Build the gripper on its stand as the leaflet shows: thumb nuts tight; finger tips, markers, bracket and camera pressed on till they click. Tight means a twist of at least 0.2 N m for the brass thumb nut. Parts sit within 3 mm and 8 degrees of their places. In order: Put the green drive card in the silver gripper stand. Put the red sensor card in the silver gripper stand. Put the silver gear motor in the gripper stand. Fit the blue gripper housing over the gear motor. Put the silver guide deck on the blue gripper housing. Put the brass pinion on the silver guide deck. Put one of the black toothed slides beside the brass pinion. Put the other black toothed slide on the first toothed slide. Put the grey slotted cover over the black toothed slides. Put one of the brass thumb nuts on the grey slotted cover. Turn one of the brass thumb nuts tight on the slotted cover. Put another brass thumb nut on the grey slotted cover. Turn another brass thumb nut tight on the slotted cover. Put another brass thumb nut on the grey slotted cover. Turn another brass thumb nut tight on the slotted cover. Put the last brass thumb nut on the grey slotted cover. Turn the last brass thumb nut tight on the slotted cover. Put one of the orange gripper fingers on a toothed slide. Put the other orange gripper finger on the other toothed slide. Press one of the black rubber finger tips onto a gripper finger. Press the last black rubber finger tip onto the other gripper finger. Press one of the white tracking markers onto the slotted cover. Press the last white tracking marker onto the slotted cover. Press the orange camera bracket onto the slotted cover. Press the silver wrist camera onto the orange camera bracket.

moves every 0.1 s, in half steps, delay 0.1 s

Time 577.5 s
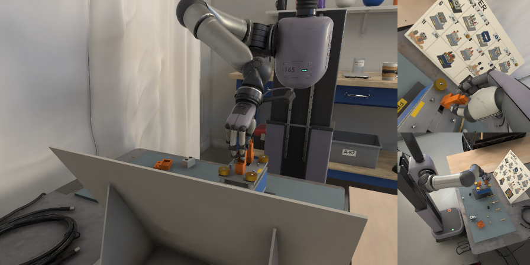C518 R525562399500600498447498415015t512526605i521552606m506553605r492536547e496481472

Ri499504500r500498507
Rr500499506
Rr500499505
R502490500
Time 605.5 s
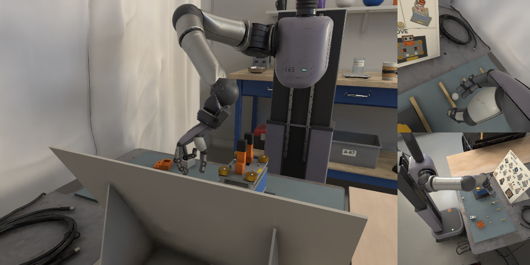C518 R496578409512595472403517517028t512519605i520559606m505559606r492534555e492487474

R452564523481562492500
R468544516487544495500
R484524509492526498500
hold
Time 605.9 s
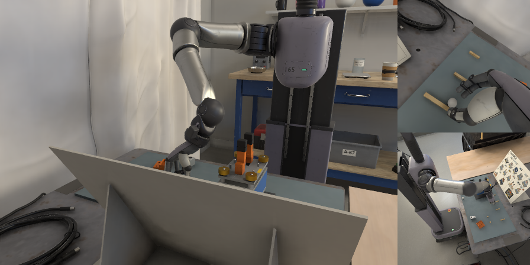C518 R487589412504591459416525547028t512519605i520559606m505559606r492534555e491496474

hold
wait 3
R504496501
hold
hold
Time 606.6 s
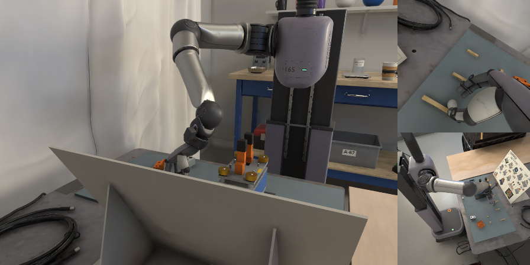C518 R487590413503591458417525550028t512519605i520559606m505559606r492534555e491497474

hold
R502512498
R503526496500498498500
R504534499
R504534499
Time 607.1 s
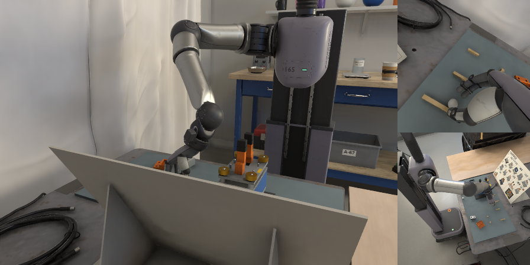C518 R487592412503591458417526550028t512519605i520559606m505559606r492534555e491498474

R504522501
hold
hold
Rt500506500i500493500m500495500
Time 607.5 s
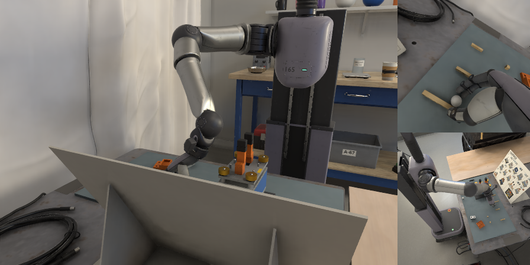C518 R487596412504591458417526549028t512519605i520559606m505559606r492534555e492501472

Rm500494500
Rt500506500i500492500
Rt500506499i500492499m500494499
Rt500505500i500492500m500494500
